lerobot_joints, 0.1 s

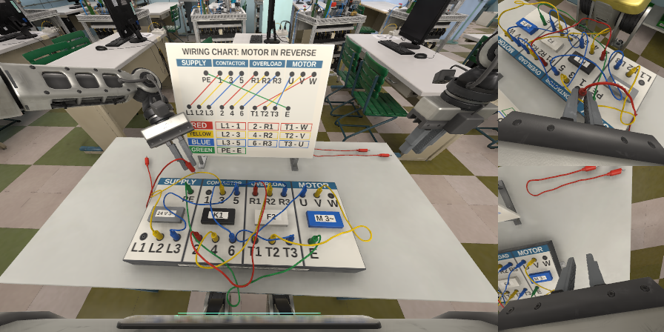R joints 99 75 -93 100 -87 95 -155, 412 -400 215, 0 0 -100, 0 -100 0, 21. L joints 98 41 -115 82 -41 84 52, 409 162 159, -50 -41 -76, -44 88 -19, 12. Torso joints 429. Base. Head 0 50. Camera 117 0 497, 64 0 -77, 0 -100 0
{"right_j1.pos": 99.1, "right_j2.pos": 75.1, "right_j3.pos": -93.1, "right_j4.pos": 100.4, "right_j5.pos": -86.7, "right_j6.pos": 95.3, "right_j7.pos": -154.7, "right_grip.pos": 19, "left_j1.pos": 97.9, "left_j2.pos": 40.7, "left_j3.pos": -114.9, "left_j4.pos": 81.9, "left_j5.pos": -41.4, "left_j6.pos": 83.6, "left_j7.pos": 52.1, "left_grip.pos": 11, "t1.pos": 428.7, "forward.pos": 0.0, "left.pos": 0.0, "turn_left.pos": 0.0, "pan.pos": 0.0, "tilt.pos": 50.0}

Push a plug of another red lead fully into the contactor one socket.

{"right_j1.pos": 99.1, "right_j2.pos": 75.0, "right_j3.pos": -93.1, "right_j4.pos": 100.4, "right_j5.pos": -86.7, "right_j6.pos": 95.3, "right_j7.pos": -154.7, "right_grip.pos": 19, "left_j1.pos": 96.8, "left_j2.pos": 36.8, "left_j3.pos": -117.5, "left_j4.pos": 81.0, "left_j5.pos": -40.9, "left_j6.pos": 82.1, "left_j7.pos": 62.2, "left_grip.pos": 6, "t1.pos": 428.7, "forward.pos": 0.2, "left.pos": 0.0, "turn_left.pos": 0.0, "pan.pos": -0.1, "tilt.pos": 50.0}
